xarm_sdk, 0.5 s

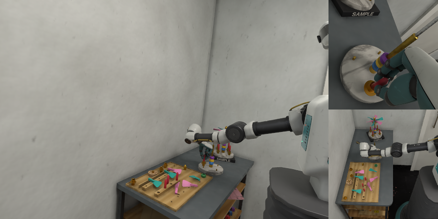R 511 -513 95, 1 -6 -100, -68 -73 4, 3, tips 15 37 124, 24 56 126, 6 54 126, -10 43 56, -22 42 51. Base. Camera 206 744 545, 45 -88 -12, -88 -46 9
arm.set_servo_cartesian([511.1, -512.6, 95.5, 177.6, -2.8, -42.8])
arm.set_gripper_position(27)
arm.move_thumb(15.3, 36.9, 124.1)
arm.move_index(24.4, 55.5, 125.8)
arm.move_middle(5.9, 54.3, 125.9)
arm.move_ring(-10.5, 42.6, 55.5)
arm.move_little(-22.1, 41.9, 50.6)
base.move(0.0, 0.0, 0.0)

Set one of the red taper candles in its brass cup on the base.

arm.set_servo_cartesian([510.4, -513.3, 92.0, 177.5, -2.8, -42.7])
arm.set_gripper_position(0)
arm.move_thumb(16.0, 47.7, 120.4)
arm.move_index(21.6, 46.2, 121.9)
arm.move_middle(5.8, 48.8, 123.0)
arm.move_ring(-10.3, 42.5, 55.8)
arm.move_little(-21.7, 41.9, 50.5)
base.move(0.2, 0.1, 0.0)
